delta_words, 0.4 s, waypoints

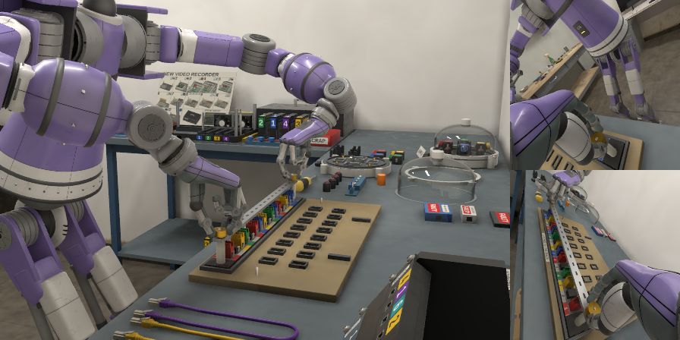R -62 298 922, 8 100 4, 89 -9 45, 14, tips 11 33 124, 24 61 125, 6 63 125, -10 40 61. L 92 298 1345, -8 100 -5, 89 10 45, 15, tips 18 -31 124, 24 -62 126, 5 -62 125, -10 -40 60. Base. Camera 384, 0 21 98, 100 0 0

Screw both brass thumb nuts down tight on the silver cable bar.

R cw 27 close 14t509531486i497484494m499483492r500501496 L near 1 cw 27 close 15t495487496i498509497m501505499r500499497 B500500500
